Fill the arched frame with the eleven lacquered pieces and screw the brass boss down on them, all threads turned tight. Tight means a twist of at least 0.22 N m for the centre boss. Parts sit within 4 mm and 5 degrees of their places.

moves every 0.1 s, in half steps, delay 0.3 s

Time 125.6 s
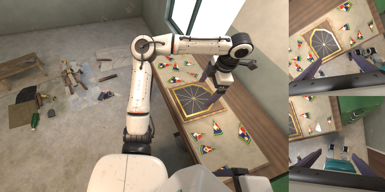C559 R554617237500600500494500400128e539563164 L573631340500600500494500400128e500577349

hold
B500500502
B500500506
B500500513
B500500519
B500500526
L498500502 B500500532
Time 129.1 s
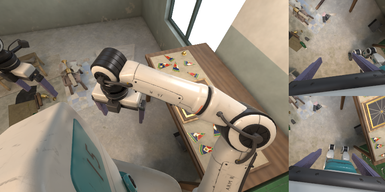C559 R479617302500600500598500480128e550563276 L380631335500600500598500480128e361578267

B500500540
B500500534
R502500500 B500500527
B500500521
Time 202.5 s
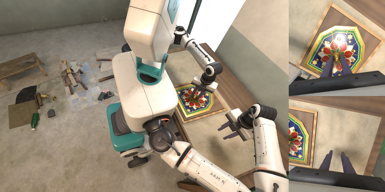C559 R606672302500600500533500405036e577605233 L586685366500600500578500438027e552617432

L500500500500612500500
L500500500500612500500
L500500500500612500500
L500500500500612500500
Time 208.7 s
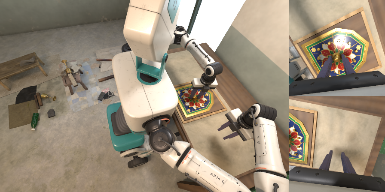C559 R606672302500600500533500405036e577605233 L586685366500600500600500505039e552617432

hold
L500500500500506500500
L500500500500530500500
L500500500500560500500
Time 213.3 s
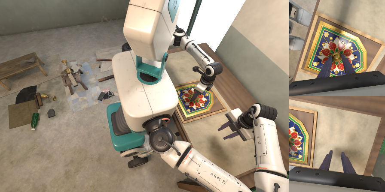C559 R606672302500600500533500405036e577605233 L586685366500600500560500580039e552620433

L500498500500388500500
L500502500500390500500e500496500
L500502500500390500500
L500500500500388500500
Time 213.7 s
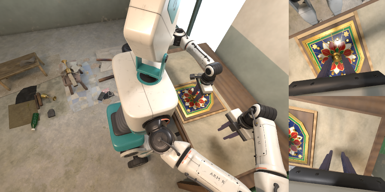C559 R606672302500600500533500405036e576605233 L586685366500600500482500598039e552620433

L500500500500388500500e500496500
Re502506502 L500500500500388502500
L500500500500388502500
L500500500502388500500e500496500
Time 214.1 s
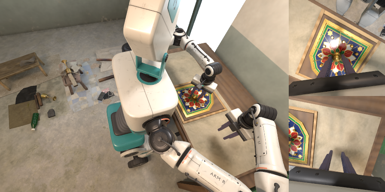C559 R606672302500600500533500405036e576604233 L586686366500600500414501551039e552620433

L500498500502390500500
L500500500500390500500
L500500500500388500500e498494504
L500500500500388500500
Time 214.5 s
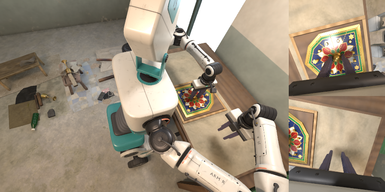C559 R607672302500600500533500405036e577605233 L586686366500600500405500468039e552620433

L500500500500388500500
L500500500500388500500e500498500
L500500500500388500500
L500500500498390500500e498494504
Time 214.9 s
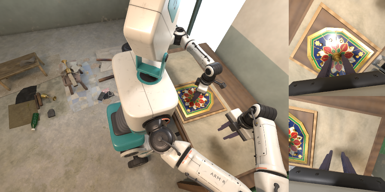C559 R606672302500600500533500405036e577605233 L586685366500600500462500408039e552619432

L500500500498390500500
L500500500500388500500
L500500500500388500500
L500500500500392500500e500492498
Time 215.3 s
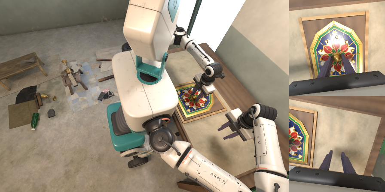C559 R606672302500600500533500405036e577605233 L586686366500600500545500411039e552618433

L500500500500410500500
L500500500500432500461
L500500500498462500500
L500500500
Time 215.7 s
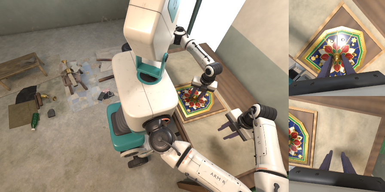C559 R606672302500600500533500405036e577605233 L586686366500600500597500475039e552617432

hold
hold
hold
L500500500500504500500
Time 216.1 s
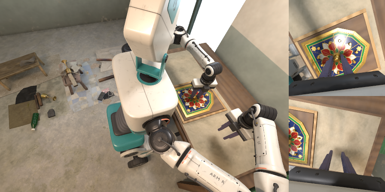C559 R606672302500600500533500405036e577605233 L586686366500600500600500507027e551617433

L500500500500530500500
L500500500500560500500
L500500500500586500500
L500500500500604500500e500498500
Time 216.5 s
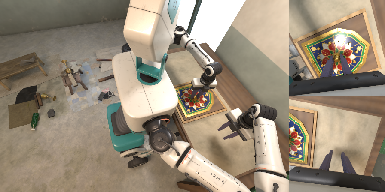C559 R606672302500600500533500405036e577605233 L586686366500600500600500502027e551617433

L500500500500610500500
L500500500500612500500
L500500500500612500500
L500500500500612500500e500500500
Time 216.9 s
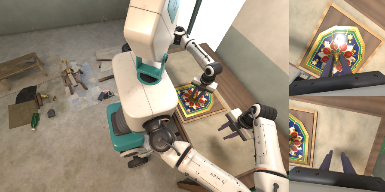C559 R606672302500600500533500405036e577605233 L587686366500600500579500438027e551618433

L498500500500612500500
L498500500500612500500
L498500500500612500500e500500500
L498500502500612500500
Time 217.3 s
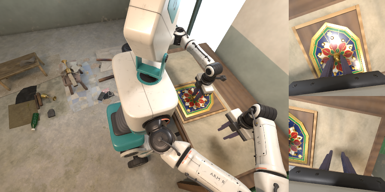C559 R606672302500600500533500405036e577605233 L587686366500600500504500400027e552619432

L500500502500612500500
L500500502500610500500
L500500502500610500500e498498504
L500500502500612500500
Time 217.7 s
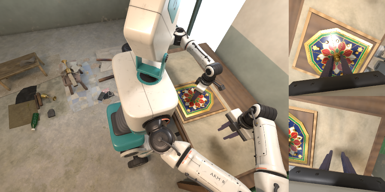C559 R606672302500600500533500405036e577605233 L587686366500600500427500431027e552619432

L500500502500612500500
L500500502500612500500
L500500502500612500500e500498500
L500500502500612500500
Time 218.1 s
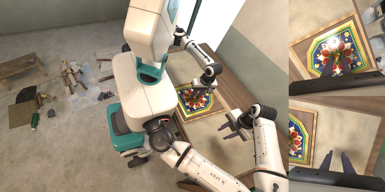C559 R606672302500600500533500405036e577605233 L586686366500600500400500510027e552620432

L502500502500612500500
L502500502500610498500
L502500502500610498500e498496504
L502500500500612500500
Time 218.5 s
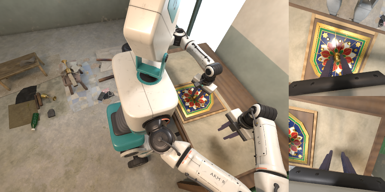C559 R606672302500600500533500405036e577605233 L586686366500600500442500582027e552620432

L502500500500612500500
L502500500500608500500
L502500500498592500500
L502500500498568500500e498494502
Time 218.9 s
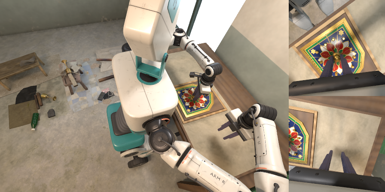C559 R606672302500600500533500405036e577605233 L586686366500600500524500597027e552620432

L502500500500536500500
L500500500500512500500
hold
hold
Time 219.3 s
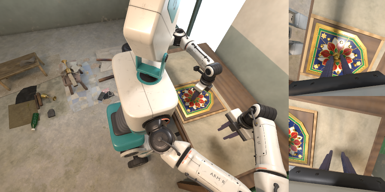C559 R606672302500600500533500405036e577605233 L586686366500600500575500566027e552621433

L502500500500500500512
hold
hold
hold
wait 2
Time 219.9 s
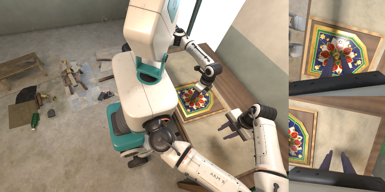C559 R606672302500600500533500405036e577605233 L586686366500600500577500564029e552620432

L498500500500484500500
L498500500500458500500
L500500500500430500500
L500500500500408500500
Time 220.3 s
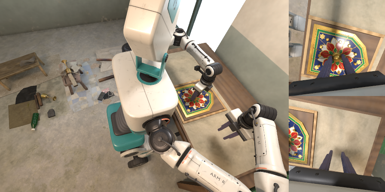C559 R606672302500600500533500405036e577605233 L586686366500600500574500568039e552620432

L500500498500398500500
L500500500500394500500e500496500
L500500500500392500500
L500500500500394500500
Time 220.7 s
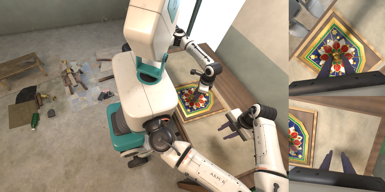C559 R606672302500600500533500405036e577605233 L586686366500600500528500596039e552621433

Re498500500 L500502500500394500500e500496500
L500500500500394500500
L500498500500394500500
L500498500500392500500
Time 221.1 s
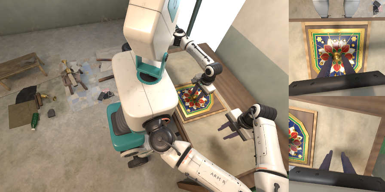C559 R606672302500600500533500405036e576605233 L587686366500600500440500580039e552620433

L500500500500392500500e500496500
Re502506500 L500500500500394500500
L500500500500394500500
L500500500500394502500
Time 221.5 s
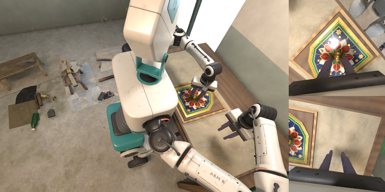C559 R606672302500600500533500405036e576604233 L587686366500600500401500510039e552620433

L500500500500394502500e500496500
L500502500500394500500
L500500500500404500500
L500500500500422500500e500498500
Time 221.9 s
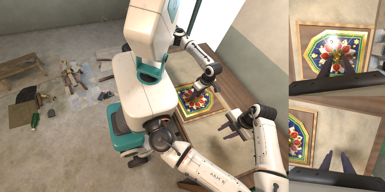C559 R606672302500600500533500405036e577605233 L587686366500600500418500443039e552620433

L500500500500448500461
L498500500500478500500
hold
hold
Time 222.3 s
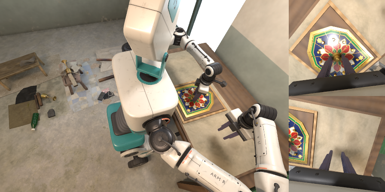C559 R606672302500600500533500405036e577605233 L587686366500600500471500404039e552619433

hold
hold
L502500500500512500500
L502500500500530500500
L502500500500558500500
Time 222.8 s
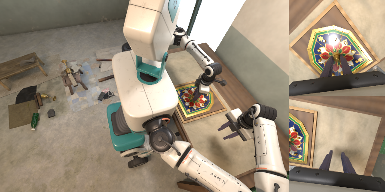C559 R606672302500600500533500405036e577605233 L586686366500600500476500403027e552619433

Re498500500 L500500500500590500500e500498500
L500500500500608500500
L500500500500612500500
L500500500500614500500e500500500
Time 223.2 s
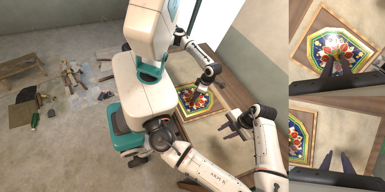C559 R606672302500600500533500405036e577605233 L586686366500600500445500417027e552620433

L500500500500614500500
L500500500500614500500
L500500500500614500500
L500500500500614500500e500498500
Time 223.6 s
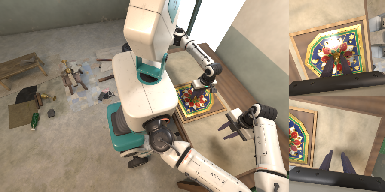C559 R606672302500600500533500405036e576605233 L586686366500600500401500488027e552620433

Re500506498 L500500500500614500500
L500500500500614500500
L500500500500614500500
L500500500500614500500e500498500
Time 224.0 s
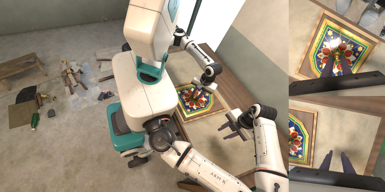C559 R606672302500600500533500405036e577604233 L587686366500600500427500568027e552620433

L500500500500614500500
L498500500500598500500
L498500502500570500500
L498500502500546500500
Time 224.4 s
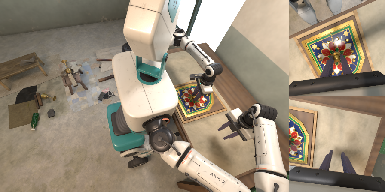C559 R606672302500600500533500405036e577605233 L587686366500600500515500599028e552621433

L500500500500528500500
L500500500500516500500
hold
hold
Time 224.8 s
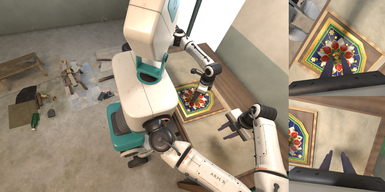C559 R606672302500600500533500405036e577605233 L586686366500600500549500587028e552621433

L500500500500502500517
hold
hold
hold
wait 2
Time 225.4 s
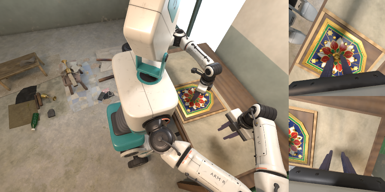C559 R606672302500600500533500405036e577605233 L586686366500600500553500585027e552621433

L500498500
L500492500
L500482502
L495468508500498500500e495478508
L487456515e491468513
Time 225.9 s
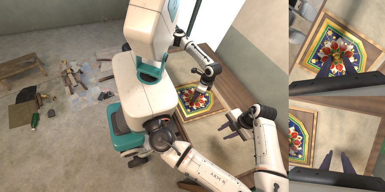C559 R606672302500600500533500405036e577605233 L586686366500600500553500585045e552621433

L476448531500494500500e482470527
L465446546500492500500
L458448557500490502500
L454454563500490502500
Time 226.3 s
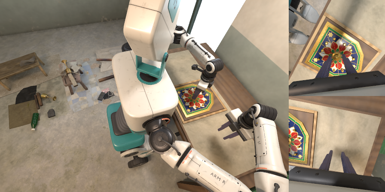C559 R606672302500600500533500405036e577605233 L585679367500600500553500585045e551617434

L454466561502490502500
L456478555502490502500
L467488544500492502500
L478496529
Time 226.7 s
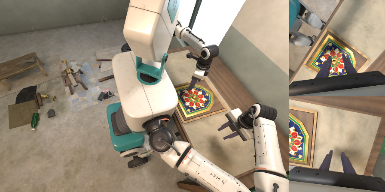C559 R606672302500600500533500405036e577606233 L575667381501600499546500589045e540612449

L489502513502498502500
L498502504
hold
L500500500500500500500
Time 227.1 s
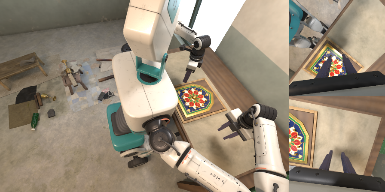C559 R606672302500600500533500405036e577606233 L569664389500600499542500591045e534612454

hold
hold
hold
hold
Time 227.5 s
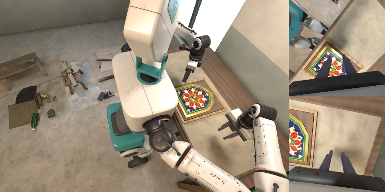C559 R606672302500600500533500405036e577605233 L568665389500600500541500591045e534612454

hold
hold
hold
hold
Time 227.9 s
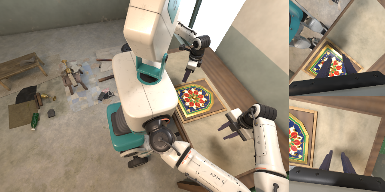C559 R606672302500600500533500405036e577605233 L568665389500600500541500591045e534612454

hold
hold
hold
hold
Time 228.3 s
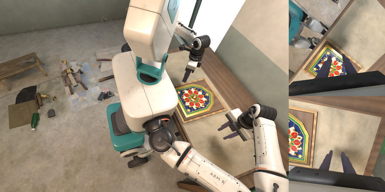C559 R606672302500600500533500405036e577605233 L568665389500600500541500591045e534612454

done
